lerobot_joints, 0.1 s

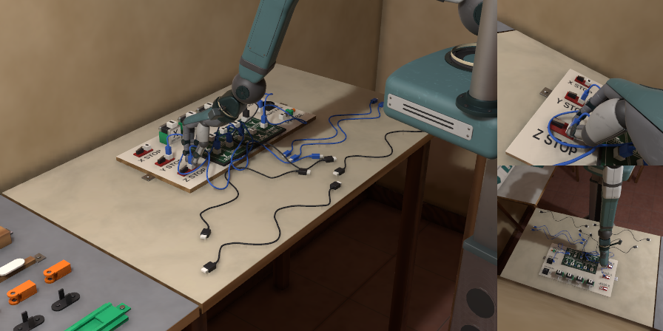R joints -27 69 93 -23 26, 593 305 43, -1 29 -96, 99 11 2, 0, tips 15 36 124, 16 56 126, 7 45 63. Torso joints 836. Base. Camera -654 1175 867, 67 -56 -49, -64 -76 -1
{"j1.pos": -27.1, "j2.pos": 68.6, "j3.pos": 92.7, "j4.pos": -22.6, "j5.pos": 26.5, "grip.pos": 0, "thumb_x.pos": 14.6, "thumb_y.pos": 35.8, "thumb_z.pos": 124.5, "index_x.pos": 16.0, "index_y.pos": 55.7, "index_z.pos": 126.0, "middle_x.pos": 6.8, "middle_y.pos": 44.7, "middle_z.pos": 63.0, "t1.pos": 836.1, "forward.pos": 0.0, "left.pos": 0.0, "turn_left.pos": 0.0}

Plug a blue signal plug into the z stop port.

{"j1.pos": -27.1, "j2.pos": 67.7, "j3.pos": 92.9, "j4.pos": -21.2, "j5.pos": 25.2, "grip.pos": 0, "thumb_x.pos": 15.6, "thumb_y.pos": 33.2, "thumb_z.pos": 123.5, "index_x.pos": 15.6, "index_y.pos": 60.3, "index_z.pos": 124.5, "middle_x.pos": 5.8, "middle_y.pos": 44.1, "middle_z.pos": 71.7, "t1.pos": 835.8, "forward.pos": 0.0, "left.pos": 0.0, "turn_left.pos": 0.0}
